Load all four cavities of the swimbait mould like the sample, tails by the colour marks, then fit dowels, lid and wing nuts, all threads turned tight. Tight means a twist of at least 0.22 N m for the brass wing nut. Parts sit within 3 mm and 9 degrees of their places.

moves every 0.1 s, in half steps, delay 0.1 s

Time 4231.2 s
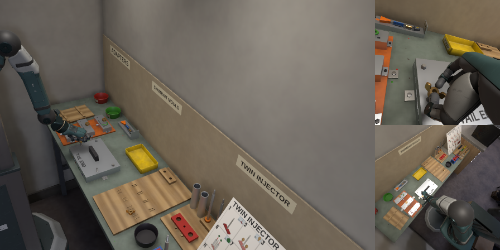C535 R390753553501596529600499503005t518532606i519560608m506545562e341619526

R500512500
R500514500
R500514500
R500512500
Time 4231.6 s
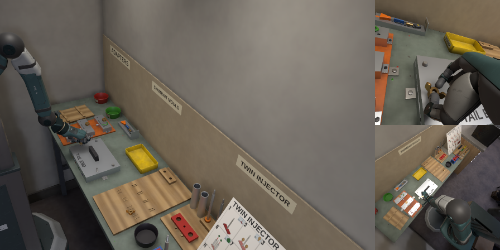C535 R390755553500596529600499503005t518532606i519560608m506545562e342620527

R500508500
R500506500
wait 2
Rt500501499i500497499
Rt500500501i500499500
Rt500498500i500502500
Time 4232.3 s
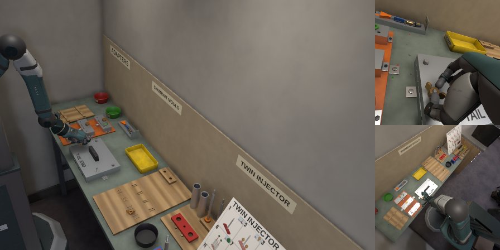C535 R390757553501596529600498503005t518532606i519560608m506545562e344622527

Rt500495501i500505500
Rt500495500i500506500
Ri499505500m500499503
Rt499499499m500499506
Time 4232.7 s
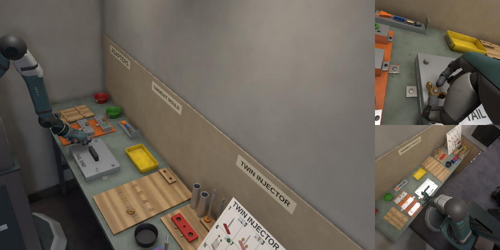C535 R390757554501596529600499503012t518527607i519565608m506545563e344622527

Ri499501500m500500507
R500494500m500500506
R500486500m500500506
R497478507495492497500t500499500i500501500
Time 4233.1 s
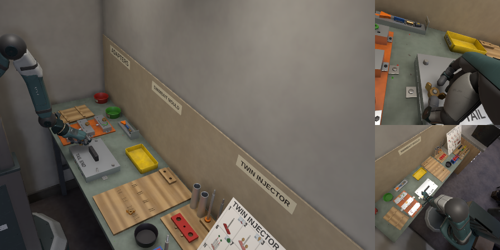C535 R390756554501596529600499503013t517527606i517567608m506544571e344622527

R496474517486476493500
R495476532475458487500
R492480547466442483500
R489482555460432478500
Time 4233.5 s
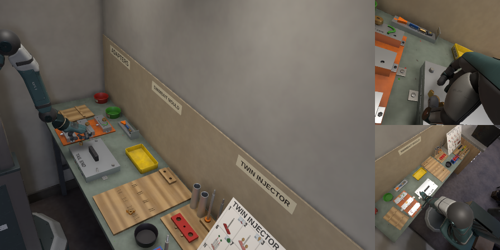C535 R389751557502599516597494525014t517526606i517568608m506544574e339618527

R488482558458428476500
R485484556460428476500
R485484554462430473500
R486488548468442476500
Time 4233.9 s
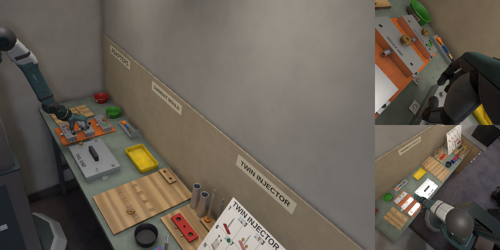C535 R388748568518598491570494571014t518526606i517568608m506544574e334616532

R488490537476454483500
R493494524483470489500
R497496513
hold
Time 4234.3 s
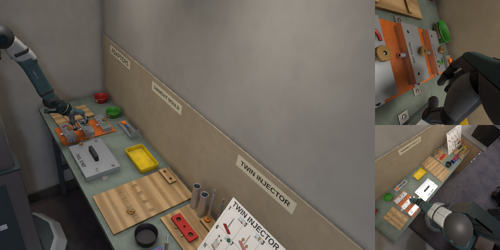C535 R387746574533593483545500589014t518526606i517568608m506544574e330615534

R498500500
hold
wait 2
B496500500
B489500500
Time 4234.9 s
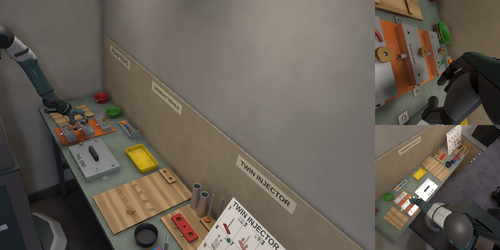C535 R386746574533593483546500589014t518526606i517568608m506544574e330615535

B480500500
B473500501
B465500501
B458500500
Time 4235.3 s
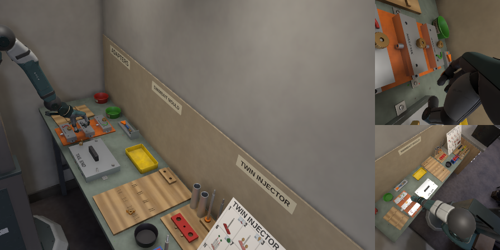C535 R390746568533593483546500589014t518526606i517568608m506544574e334615529

B451500500
B445500500
R500500500 B440500501
B436500501
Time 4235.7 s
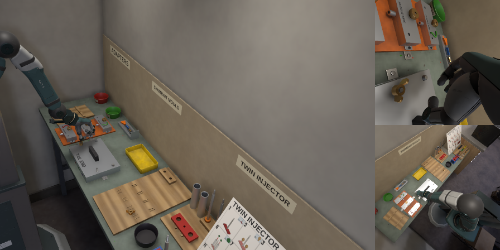C535 R404746550533593483545500589014t518526606i517568608m506544574e350615507

B433500501
B430500500
B428500500
B427500500
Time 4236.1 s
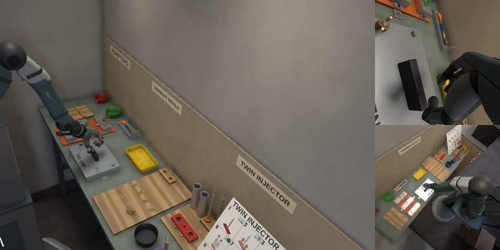C535 R420746526533593483545500589014t518526606i517568608m506544574e367615483

B427500501
B427500501
B429500501
B432500500
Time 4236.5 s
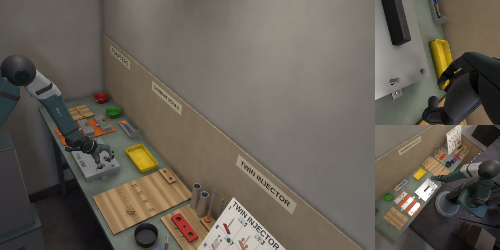C535 R436746504533593483545500589014t518526606i517568608m506544574e380615464

B436500500
B441500500
B446500500
B452500500
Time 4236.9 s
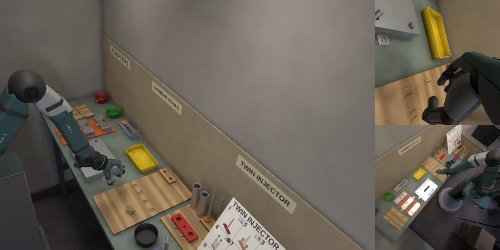C535 R452746482533593483545500589014t518526606i517568608m506544574e396615442

B458500501
B465500501
B472500500
B480500500
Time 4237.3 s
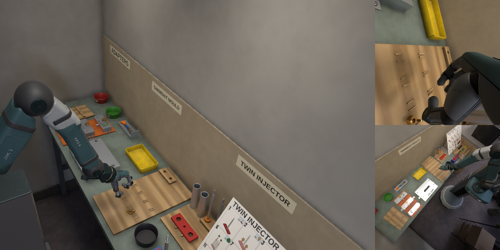C535 R464746466533593483545500589014t518526606i517568608m506544574e408615425

B489500500
hold
hold
hold
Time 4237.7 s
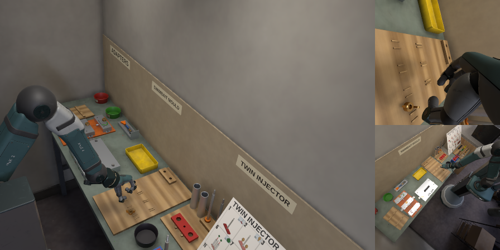C535 R466746463533593483545500589014t518526606i517568608m506544574e410615423

hold
R511516483500504500500
R520532469500510500500
R523536464500510500500
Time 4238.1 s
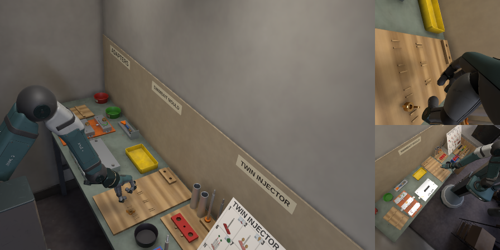C535 R467748461533593482547500588014t518526606i517568608m506544574e413617423

R520530469500508500500
R512518479500506500500
hold
hold
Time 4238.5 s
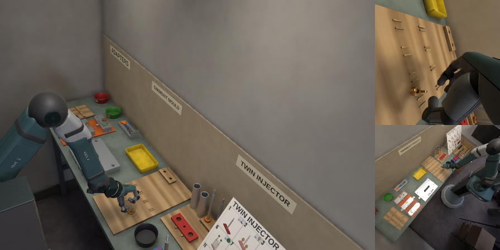C535 R470753456531593481552500586014t518526606i517568608m506544574e417620423

hold
R497522505500498500500
R496544509500496500500
R496550509
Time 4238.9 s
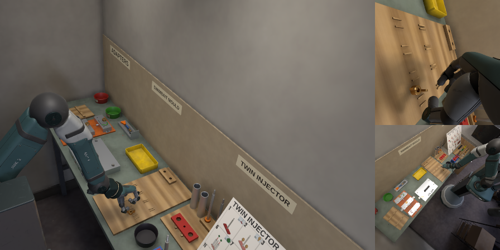C535 R470755456532593481551500586014t518526606i517568608m506544574e418621424

R497542505
R498524500
hold
hold
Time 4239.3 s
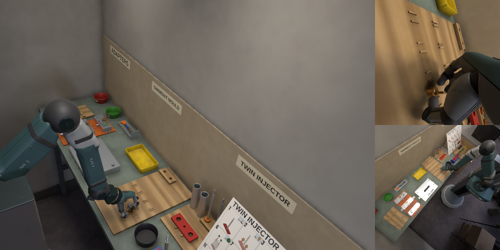C535 R470763457532593481550501586014t518526606i517568608m506544574e424627428

Rt500505500i500495500
hold
Ri500495500
Ri501495500
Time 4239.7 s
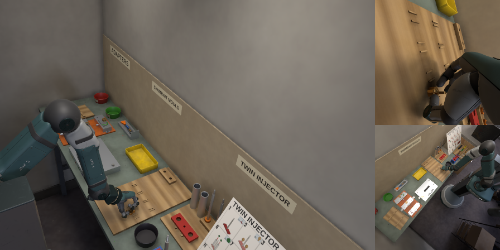C535 R470763457532593481550500586009t518530606i518564608m506544574e424627429

Rt500501500i501495500
Rt500502500i501495500
Rt500503500i500497500
Rt500501499i500498498
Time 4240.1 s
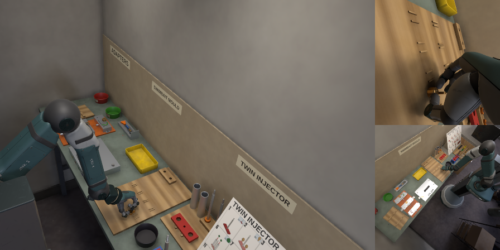C535 R470763457532593481550500586005t517531606i518559609m506544574e424627428

Rt501503498i501496497m500500498
Rt501504498i501495497m500500497
Rm500500497
Rt500503498m500500497
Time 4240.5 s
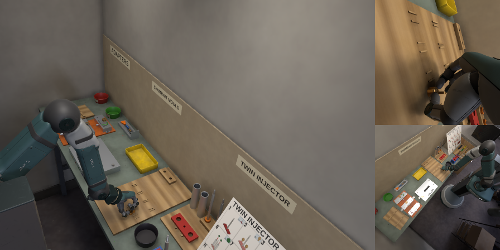C535 R470763457532593481550500586005t518532606i518560608m506544572e424627428

Rm500500497
Rm500500497
hold
R500498500m500500497
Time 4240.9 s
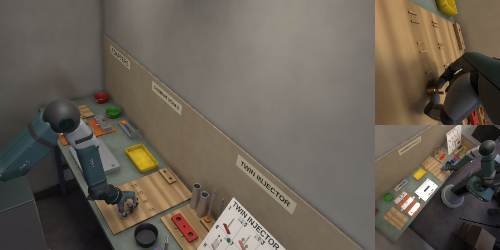C535 R470763457532593481550500586004t518533606i518560609m506544568e424627428

R500490500
R497482503500498500500m500500497
R483476518500494500500
R465474538500488500500
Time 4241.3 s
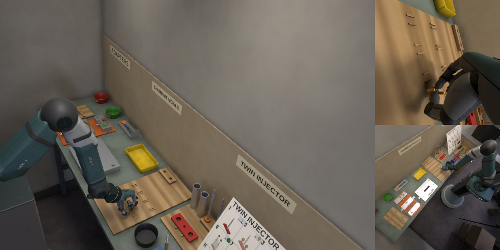C535 R469761458532593481550500587004t518533606i518560609m506544565e422626428

R444478561500480500500i501494496m500501498
R429480579500474500500
R420484587500470500500
R417484589500470500500
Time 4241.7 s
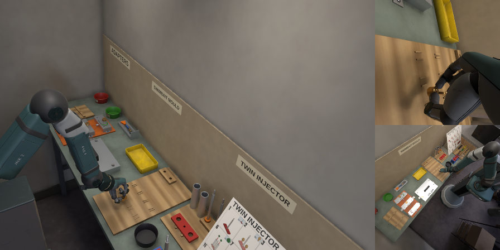C535 R455756474535593487533500594005t519533606i518560608m506545563e412621433

R415486590500470500500
R413486592500470502500
R414484594500472502500
R415484592502472502500
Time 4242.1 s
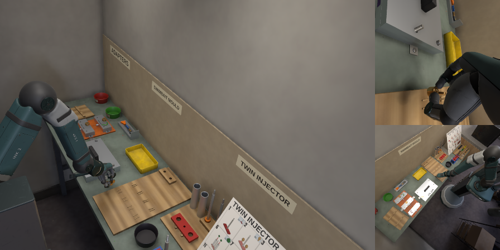C535 R439753492537593495512501599005t519533606i518560608m506545562e402620440

R418486587502474500500
R425488578500478502500
R443498559500484502500
R463508537500490500500
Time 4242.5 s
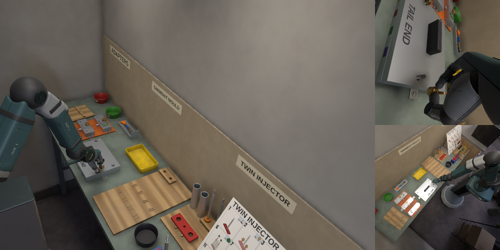C535 R425751508537593501496501600005t519533606i518560608m506545562e394620444

R479508519
hold
R497500503502500500500
hold
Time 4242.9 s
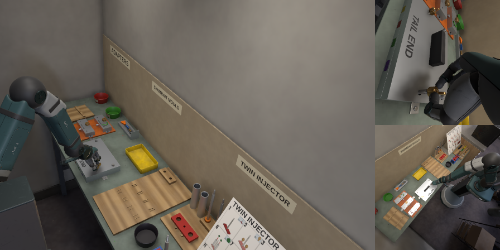C535 R422752510537593502494501600005t519533606i518560608m506545562e393621446

R500500500500500500500t498502499
hold
hold
R498500498498496498500
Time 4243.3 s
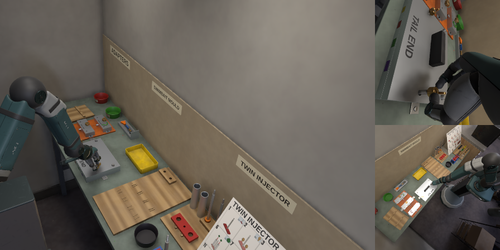C535 R422752510537593502494500600005t518532607i518560608m506545562e393622446

R495502497495494497500
R498506498495494497500
R500510500
R500512500
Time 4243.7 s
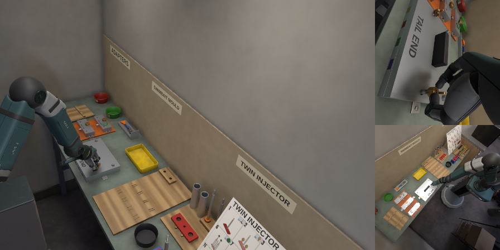C535 R422753510539592501490503599005t518532607i518560608m506545562e393622447

R500514498
R500514498
R500514500
R500510498
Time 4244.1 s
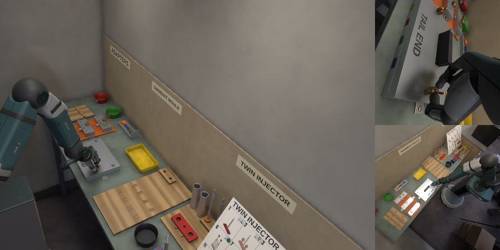C535 R422755510539592501490503599005t517532607i518560607m506545562e394624448

R500506498
hold
hold
Ri501496498
